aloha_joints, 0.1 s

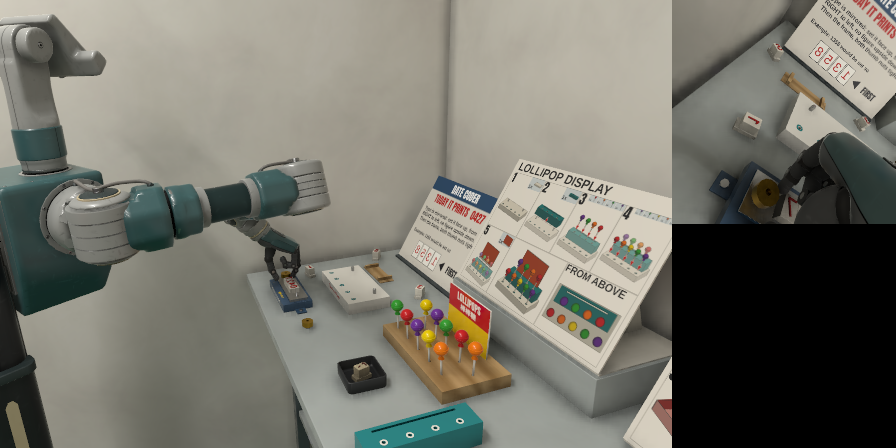R joints 92 22 -110 101 -126 87 -62, 558 -26 845, 0 0 -100, 84 -54 0, 16, tips 15 25 124, 16 68 125, 6 43 74, -10 41 66, -21 39 60. Torso joints 639. Base. Camera -279 -936 1377, 72 62 -31, 65 -76 -4
[1.614, 0.381, -1.921, 1.765, -2.192, 1.516, -1.075, 0.17, 0.015, 0.025, 0.124, 0.016, 0.068, 0.125, 0.006, 0.043, 0.074, -0.010, 0.041, 0.066, -0.021, 0.039, 0.060, 0.639, 0.000, 0.000, 0.000]

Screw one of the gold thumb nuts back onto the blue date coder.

[1.611, 0.371, -1.919, 1.690, -2.185, 1.481, -1.128, 0.15, 0.015, 0.025, 0.124, 0.015, 0.066, 0.124, 0.006, 0.043, 0.074, -0.010, 0.041, 0.065, -0.021, 0.039, 0.060, 0.639, 0.000, 0.000, 0.000]
